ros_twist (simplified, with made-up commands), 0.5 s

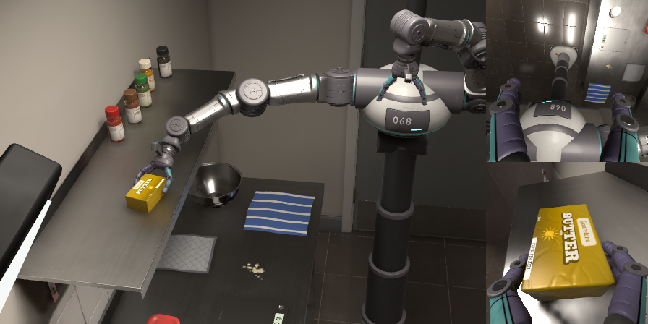R 384 -624 1395, 89 -21 -41, -23 -97 0, 68, tips 0 -41 96, 8 38 97, -8 38 97. L 275 -28 1620, 0 0 -100, 0 -100 0, 83, tips 0 50 96, 8 -49 97, -8 -49 97. Camera 1576 -102 2353, -80 -19 -58, -19 98 -5

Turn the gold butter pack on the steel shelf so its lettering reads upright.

right_twist: {linear: {x: -0.010, y: 0.010, z: 0.044}, angular: {x: 0.02, y: 0.06, z: 0.00}}
right_gripper: {position: 0.083}
right_thumb: {thumb_x: 0.000, thumb_y: -0.008, thumb_z: 0.000}
right_index: {index_x: 0.000, index_y: 0.013, index_z: 0.000}
right_middle: {middle_x: 0.000, middle_y: 0.011, middle_z: 0.000}
left_twist: {linear: {x: 0.000, y: 0.000, z: 0.000}, angular: {x: 0.00, y: 0.00, z: 0.00}}
left_gripper: {position: 0.083}
left_thumb: {thumb_x: 0.000, thumb_y: 0.000, thumb_z: 0.000}
left_index: {index_x: 0.000, index_y: 0.000, index_z: 0.000}
left_middle: {middle_x: 0.000, middle_y: 0.000, middle_z: 0.000}
